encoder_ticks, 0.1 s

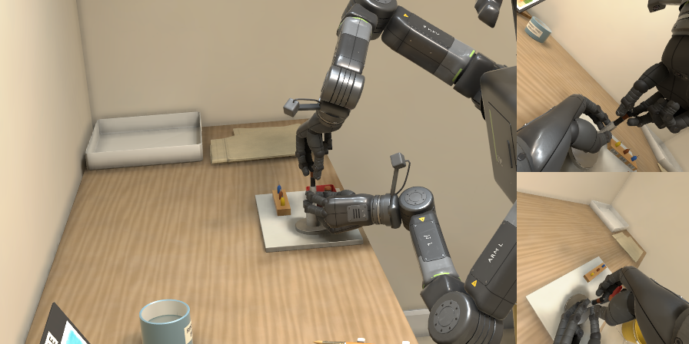R joints 134 18 -115 106 -83 99 -37, 468 -119 140, 0 0 -100, 42 -91 0, 14, tips 15 32 125, 24 61 125, 6 61 125, -10 40 65, -21 40 59. L joints 43 13 -74 118 -38 -71 152, 467 -114 83, 55 -83 -9, -83 -55 0, 6, tips 16 -35 124, 24 -56 126, 7 -57 125, -10 -43 56, -22 -42 51. Torso joints 183. Base. Camera 558 1551 741, 1 -94 -34, -100 1 -6
3577,2249,734,3259,1109,3179,1628,14,15,32,125,24,61,125,6,61,125,-10,40,65,-21,40,59,2542,2193,1209,3394,1612,1241,3781,6,16,-35,124,24,-56,126,7,-57,125,-10,-43,56,-22,-42,51,183,0,0,2048

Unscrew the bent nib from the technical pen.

3557,2183,699,3103,1279,3255,1846,14,15,32,125,23,61,126,6,62,125,-10,40,66,-21,39,60,2542,2193,1209,3395,1613,1242,3781,0,18,-56,116,21,-42,120,6,-49,122,-11,-42,56,-21,-41,51,183,0,0,2048
